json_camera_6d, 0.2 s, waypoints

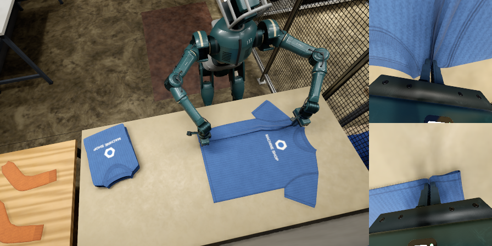R 117 121 1275, 4 44 90, -20 -88 44, 4. L 721 6 1300, 4 45 89, -20 -87 45, 5. Base. Camera 2015, -5 -44 -90
{"right": {"position": [0.117, 0.121, 1.275], "rotation": [-0.979, 0.194, -0.055, -0.199, -0.875, 0.441], "gripper": 0.004}, "left": {"position": [0.721, 0.006, 1.300], "rotation": [-0.979, 0.197, -0.058, -0.202, -0.872, 0.447], "gripper": 0.005}, "base": [0.000, 0.000, 0.000]}

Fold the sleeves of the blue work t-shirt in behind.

{"right": {"position": [0.115, 0.120, 1.274], "rotation": [-0.979, 0.194, -0.055, -0.199, -0.875, 0.441], "gripper": 0.001}, "left": {"position": [0.722, 0.004, 1.301], "rotation": [-0.980, 0.195, -0.043, -0.194, -0.879, 0.436], "gripper": 0.000}, "base": [0.000, 0.000, 0.000]}
